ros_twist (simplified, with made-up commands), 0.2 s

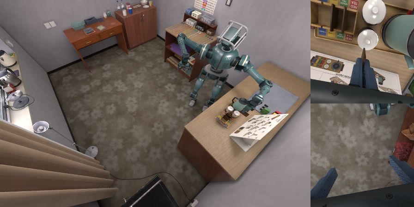R 325 -342 204, 0 0 -100, 0 100 0, 110. L 512 411 166, -1 0 -100, -93 36 1, 3. Base. Camera 1489 2 1298, -45 -30 -84, -52 86 -3

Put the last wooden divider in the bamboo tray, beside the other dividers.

right_twist: {linear: {x: 0.000, y: 0.000, z: 0.000}, angular: {x: 0.00, y: 0.00, z: 0.00}}
right_gripper: {position: 0.110}
left_twist: {linear: {x: 0.149, y: -0.180, z: -0.042}, angular: {x: 0.02, y: -0.01, z: 0.05}}
left_gripper: {position: 0.000}
cmd_vel: {linear: {x: 0.000, y: 0.000}, angular: {z: 0.00}}
